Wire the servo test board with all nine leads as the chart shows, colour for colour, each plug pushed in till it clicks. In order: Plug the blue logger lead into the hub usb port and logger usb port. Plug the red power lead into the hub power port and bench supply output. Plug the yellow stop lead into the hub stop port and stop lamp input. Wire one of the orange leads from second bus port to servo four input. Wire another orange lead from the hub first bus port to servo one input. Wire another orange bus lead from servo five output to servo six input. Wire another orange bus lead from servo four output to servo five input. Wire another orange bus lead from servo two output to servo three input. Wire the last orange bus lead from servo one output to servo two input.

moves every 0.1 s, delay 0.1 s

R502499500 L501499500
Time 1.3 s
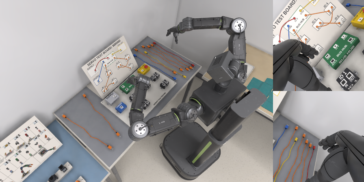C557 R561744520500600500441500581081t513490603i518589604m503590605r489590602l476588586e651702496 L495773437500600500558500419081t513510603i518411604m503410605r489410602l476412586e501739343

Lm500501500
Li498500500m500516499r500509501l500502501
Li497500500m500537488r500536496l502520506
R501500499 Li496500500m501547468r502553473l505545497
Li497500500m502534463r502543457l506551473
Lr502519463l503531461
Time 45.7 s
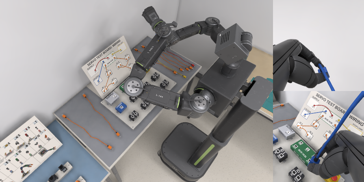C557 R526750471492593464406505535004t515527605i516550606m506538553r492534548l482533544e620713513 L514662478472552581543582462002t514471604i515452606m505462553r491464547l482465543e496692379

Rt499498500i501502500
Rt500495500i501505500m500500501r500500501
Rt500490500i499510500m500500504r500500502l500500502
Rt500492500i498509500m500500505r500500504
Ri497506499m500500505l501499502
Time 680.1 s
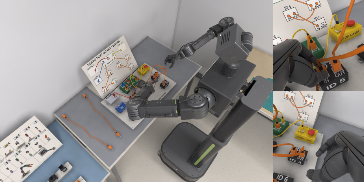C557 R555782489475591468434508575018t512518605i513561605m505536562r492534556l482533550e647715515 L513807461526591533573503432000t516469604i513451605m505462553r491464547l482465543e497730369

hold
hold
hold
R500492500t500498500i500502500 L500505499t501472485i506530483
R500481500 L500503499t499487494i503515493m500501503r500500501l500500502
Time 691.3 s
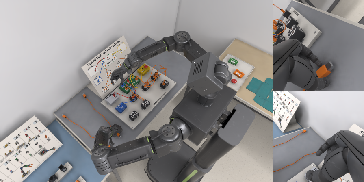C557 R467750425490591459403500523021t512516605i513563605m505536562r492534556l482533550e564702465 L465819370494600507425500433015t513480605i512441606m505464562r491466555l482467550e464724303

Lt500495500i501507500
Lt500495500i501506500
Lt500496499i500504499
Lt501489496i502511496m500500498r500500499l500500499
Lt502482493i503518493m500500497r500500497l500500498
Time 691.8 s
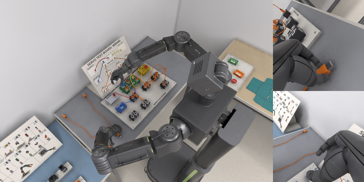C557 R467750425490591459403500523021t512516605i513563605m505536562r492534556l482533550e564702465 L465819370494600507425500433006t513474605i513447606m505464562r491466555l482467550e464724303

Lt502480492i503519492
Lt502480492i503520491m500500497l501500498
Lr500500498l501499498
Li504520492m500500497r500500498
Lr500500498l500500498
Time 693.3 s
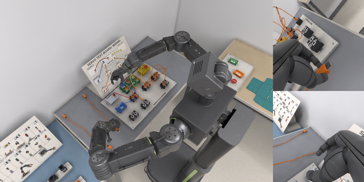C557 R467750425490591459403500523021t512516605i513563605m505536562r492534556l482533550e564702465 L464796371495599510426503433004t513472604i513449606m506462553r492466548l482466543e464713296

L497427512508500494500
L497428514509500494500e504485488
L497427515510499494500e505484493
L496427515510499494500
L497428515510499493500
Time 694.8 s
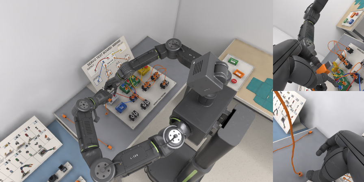C557 R456759413491591459403501522021t512516605i513563605m505536562r492534556l482533550e553707456 L461724382514590541432539438004t513472604i513449606m506462553r492466548l482466543e469699285

L505448498507500495500
L505440497509500495500
L505434497510499494500
L504430496510499494500
L504428496510499494500e500485505
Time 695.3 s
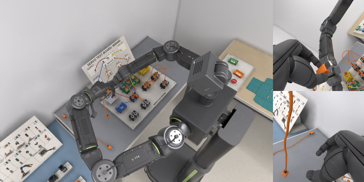C557 R454761411490591459403500523021t512516605i513563605m505536562r492534556l482533550e550708453 L462702382519584551435550442004t513472604i513448606m506462553r492466548l482466543e469696284

L504429496510499494500
L505433497510499495500
L505446498508500495500e496491511
L504460498506500497500e496497509
L503476499
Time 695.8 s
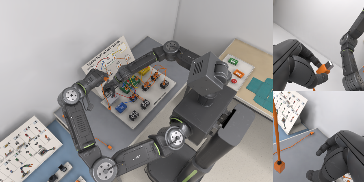C557 R454761411490591459403500523021t512516605i513563605m505536562r492534556l482533550e550708453 L464675380525575561440561448004t513472604i513448606m506462553r492466548l482466543e469691287

L502488500502500499500
hold
hold
hold
hold
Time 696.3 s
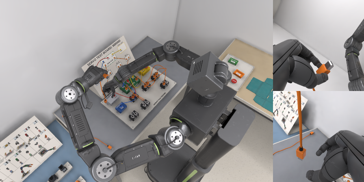C557 R454761410490591459403500523021t512516605i513563605m505536562r492534556l482533550e550708453 L464671380526574563441563450004t513472604i513448606m506462553r492466548l482466543e469690288

hold
hold
hold
hold
hold
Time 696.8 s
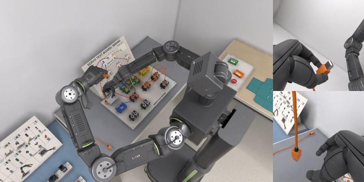C557 R454761411490591459403500523021t512516605i513563605m505536562r492534556l482533550e550708453 L464671380526574563441563450004t513472604i513448606m506462553r492466548l482466543e469690288

hold
hold
hold
hold
hold
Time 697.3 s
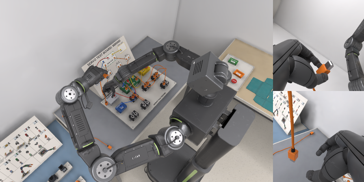C557 R454761411490591459403500523021t512516605i513563605m505536562r492534556l482533550e550708453 L464671380526574563441563450004t513472604i513448606m506462553r492466548l482466543e469690288

hold
hold
Lt501481493r500499499l500499500
hold
hold
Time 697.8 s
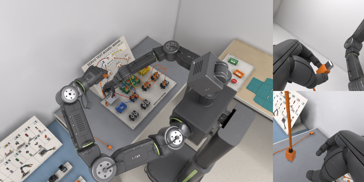C557 R454761411490591459403500523021t512516605i513563605m505536562r492534556l482533550e550708453 L464671380526574563441563450004t513472604i513448606m506462553r492465547l482465543e469690288

hold
hold
hold
hold
hold
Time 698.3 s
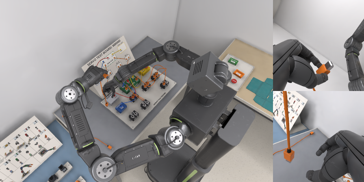C557 R454761411490591459403500523021t512516605i513563605m505536562r492534556l482533550e550708453 L464671380526574563441563450004t513472604i513449606m506462553r492465547l482465543e469690288

hold
hold
hold
R502500494500502500500t501504500i500497500
R502501488500504500500t501509499i501492499m500500499r500500499l500500499
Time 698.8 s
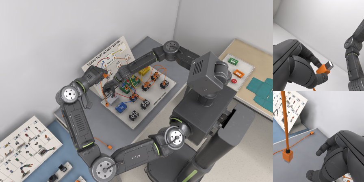C557 R454761411490591459403500523021t512516605i513563605m505536562r492534556l482533550e550708453 L464671380526574563441563450004t513472604i513449606m506462553r492465547l482465543e469690288

R501501480500507500500t500501500i500499500m500500501r500501500l500500499
R500501474500507500500m500500501r500500501l501500500
R498500473500506500500r500500501l500500501
R497500474t500498500
R497499480
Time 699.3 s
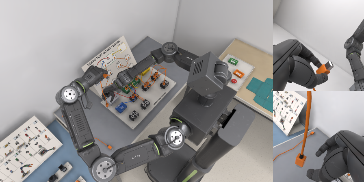C557 R453762402487591460405500530018t512518605i513561605m505536563r492534556l482533550e547708450 L464671380526574563441563450004t513472604i513449606m506462553r492465547l482465543e469690288

R498499486
R499499492
hold
L502499500
hold
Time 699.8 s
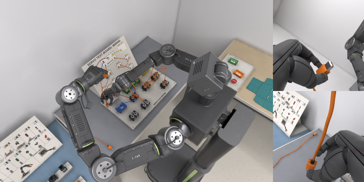C557 R452762397487591460405500531019t513517605i513561605m505536563r492534556l482533550e544708446 L464671380526574563441563450004t512472604i513449606m506462553r492465547l482465543e469690288

hold
hold
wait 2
Lt503481493i504521491r500499500
hold
hold
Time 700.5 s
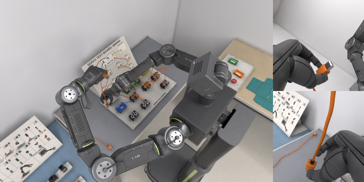C557 R452762397487591460405500531019t513517605i513561605m505536563r492534556l482533550e544708446 L464671380526574563441563450004t513472604i513449605m506462553r492464547l482465543e469690288

hold
hold
hold
hold
hold
hold
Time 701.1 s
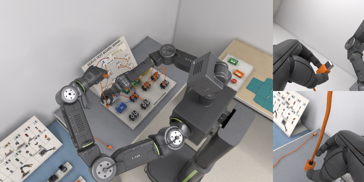C557 R452762397487591460405500531019t513517605i513561605m505536563r492534556l482533550e544708446 L464671380526574563441563450005t514472604i513449605m506462553r492464547l482465543e469690288

hold
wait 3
R502499499
R503500498 Lt501481493
R503502496
R504503495e499499498
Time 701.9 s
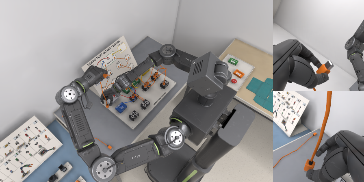C557 R452762397487591460405500531019t513517605i513561605m505536563r492534556l482533550e544708446 L464671380526574563441563450005t514473604i513449605m506462553r492464547l482465543e469690288

R504503495
R503501495
hold
R502500498
hold
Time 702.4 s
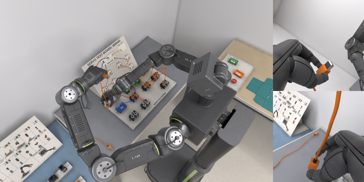C557 R452763395487591460405500531019t513517605i513561605m505536563r492534556l482533550e544708446 L464671380526574563441563450005t514473604i513449605m506462553r492464547l482465543e468691288

hold
hold
hold
hold
Lt500481493
R502499501
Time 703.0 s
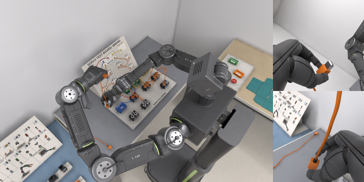C557 R452763395487591460405500531019t513517605i513561605m505536563r492534556l482533550e543708445 L464671380526574563441563450005t514473604i513449605m506462553r492464547l482465543e468691288

R503498503
R504496505
R506493512
R507491519
R509490530
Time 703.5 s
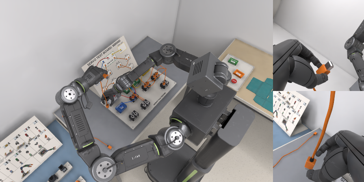C557 R453762397487591460405500531019t513517605i513561605m505536563r492534556l482533550e544708447 L464671380526574563441563450005t512473604i513449605m506462553r492464547l482465543e468691288

R510491536
R510493536e516495519
R508496530e513496515
R505497519
R503499509
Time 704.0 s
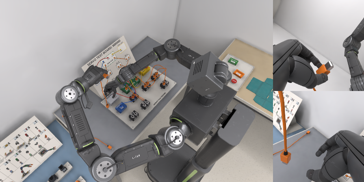C557 R456759410487591460405500531019t513517605i513561605m505536563r492534556l482533550e551706454 L464671381526574563441563450005t512473604i513449605m506462553r492464547l482465543e469690288

R502499503
hold
R502499500500500501500
hold
hold
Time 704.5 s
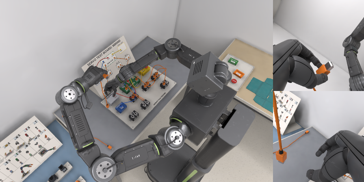C557 R456759412487591460405500531019t513517605i513561605m505536563r492534556l482533550e552705455 L464671380526574563441563450005t512473604i513449605m506462553r492464547l482465543e469690288

hold
hold
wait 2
Lt503481493
hold
hold
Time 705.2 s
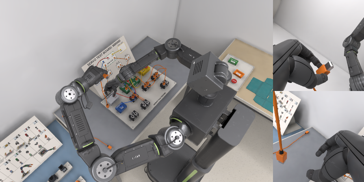C557 R456759411486591460405500531019t513517605i513561605m505536563r492534556l482533550e552705455 L464671380526574563441563450005t512473604i513449605m506462553r492464547l482465543e469690288

hold
hold
hold
hold
R502501496
R501503490499500499500
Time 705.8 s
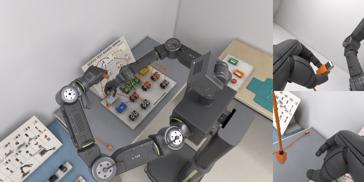C557 R456759411486591460405499531019t513517605i513561605m505536563r492534556l482533550e552705455 L464671380526574563441563450005t513473604i513449605m506462553r492464547l482465543e469690288

R500505481
R499506473498500499500
R498506470498500499500
R497505470498500499500
R497503475
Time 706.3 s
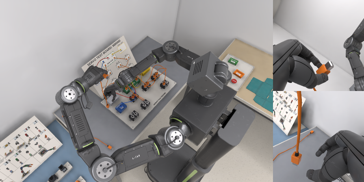C557 R455762403488590458405502531019t513517605i513561605m505536563r492534556l482533550e549707452 L464671380526574563441563450005t513473604i513449605m506462553r492464547l482465543e469690288

R497500478
R497499483
R498499488e492499490
hold
hold
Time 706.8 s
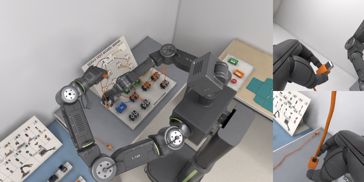C557 R453762395488590457405502531019t513517605i513561605m505536563r492534556l482533550e545708447 L464671380526574563441563450005t513473604i513449605m506462553r492464547l482465543e469690288

hold
hold
Rt500506500i500495500
hold
Ri500495500
Rt500505500i500495500
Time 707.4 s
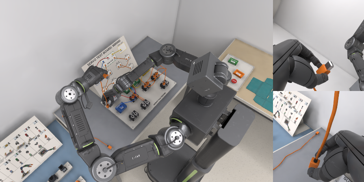C557 R453762395488590457405502531012t513522605i513557605m505536563r492534556l482533550e544708446 L464671380526574563441563450005t513473604i513449605m506462553r492464547l482465543e468691288

Ri500495500
Rt500504500i500495500
Rt500505500i500495500
Rt500505500i500495500
Rt500501500i500498500
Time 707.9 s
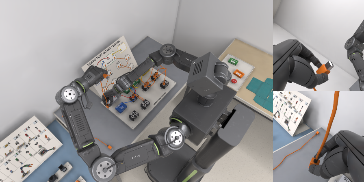C557 R453762395488590457405502531003t513528605i513551606m505536563r492534556l482533550e544708446 L464671380526574563441563450005t513473604i513449605m506462553r492464547l482465543e468691288

Rt500505498i501493498m500500499r500500499l500500499
Rt501511496i502489496m500500497r500500497l501500498
Rt501514495i502487495
Rm500500497l501500498
Rt501514495i502486495m500500497r500500498l501500498
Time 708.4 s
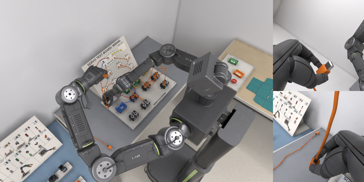C557 R453762395488590457405502531002t513529604i513549605m505536560r492534553l483533549e544708446 L464671380526574563441563450005t513473604i513449605m506462553r492464547l482465543e468691288

Rr500500498
Rm500500497r500500498l500500498
hold
Rm500500497r500500498l500500498
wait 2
R504493504501501501500t502514496m500501498r500501498l500501499 L503505500499499501500
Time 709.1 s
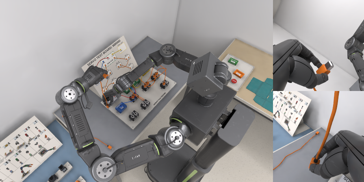C557 R453762395488590457405502531001t512529604i513549606m505537555r492534550l482533545e544708446 L464671380526574563441563450005t513473604i513449605m506462553r492464547l482465543e468691288

R507486510502501503500 L505513499498499502500
R513475520503502505500 L507526497496499504500
R518465528504503507500 L509537496495498506500
R521456535504504508500t502514495r499501499l500501499e528474529 L511546495493498508500
R523452539505504509500 L511551494492498508500
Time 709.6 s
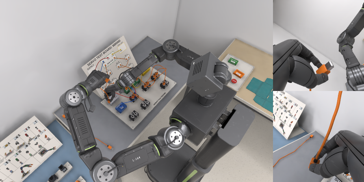C557 R457754401482590461406496534002t513529605i513549606m505538553r492535548l482534544e548704451 L465680379521577560439559446005t513473604i513449605m506462553r492464547l482465543e469693286

R524450540506504509500 L511552493492498509500
R524449541506504510500 L511554494492498509500
R524448541506504510500 L512553497492497509500
R524448540506504510500e538477521 L514551501492497509500
R523447537506505511500e538477518 L517546510492497509500
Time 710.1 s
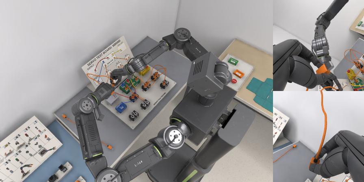C557 R465734418468590470410480538002t513529605i513550606m505538553r491535548l482535543e563694463 L469702377510585552435545439005t513473604i513449605m506462553r492464547l482465543e473699278

R521445533507506512500e535477514 L520542519492498509500
R519442527508506514500e531479510 L523538528492498509500
R517438521509507516500 L525535534492498509500e485491525
R515436516510507517500 L526534538492497509500e483487530
R514434513511508518500 L526533539492497509500
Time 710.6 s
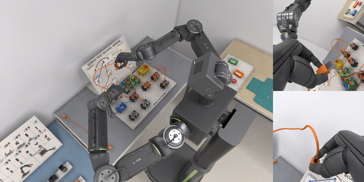C557 R472711430449584483419460542002t513529605i513550606m505538553r491535548l482535543e577685469 L476719386497591542433529432005t513473604i513449605m506462553r492464547l482465543e471699281

R514434512511508518500 L527533539493497509500
R514434512511508519500 L527532540493497509500
R514435512511508519500e514484498 L527533540493497509500
R514436512511508519500e513483497 L526533540493497509500
R513437511510508518500 L526532539493498508500
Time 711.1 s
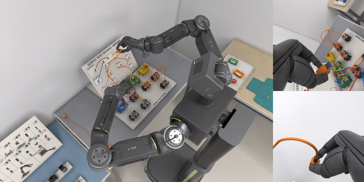C557 R476685436429570502437435542002t513529605i513549606m505538553r491535548l482535543e584679469 L486733402484594531433513427005t513473604i513449605m506462553r492464547l482465543e464693297

R512441510510508517500 L525530536493498508500
R510451508508506514500 L520524529494498507500e497486552
R508465506506505511500 L515518522496498505500
R505478503 L509510513
hold
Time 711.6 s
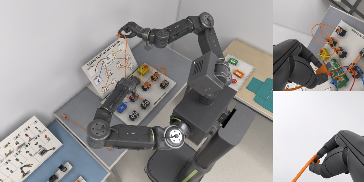C557 R480664440417554516455419538002t513529605i513549606m505538553r491535548l482535543e587673468 L493744414475594523434501425005t513473604i513449605m506462553r492464547l482465543e461688319

hold
hold
hold
R502500500
hold
Lt501487496i502514495
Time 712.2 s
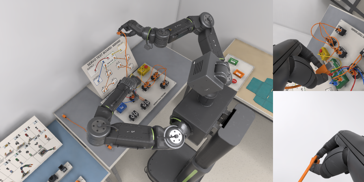C557 R480662440416552517457418538002t513529605i513549606m505538553r491535548l482535543e587673468 L494745415475594522434500424005t513473604i513449605m506462553r492464547l482465543e461687322

Lt500497499i500503499
Lt500501500i500499500
Lt500501500i500499500
Lt500502500i500498500
Lt500502500i500498500
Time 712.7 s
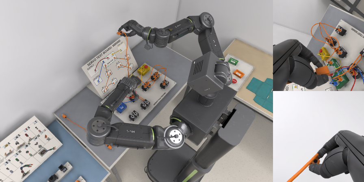C557 R480662440416552517457418538002t513529605i513549606m505538553r491535548l482535543e588673468 L494745415475594522434500424008t513475605i513447606m506462553r492464547l482465543e461687322

Lt500506500i500494500m500500502r500500501l500500501
Lt500509500i500491500m500503504r500500503l501502503
Lm500502506r500501503l500501503
Lm500501506r500502505l500502504
Lm500499505r500501503l500501503
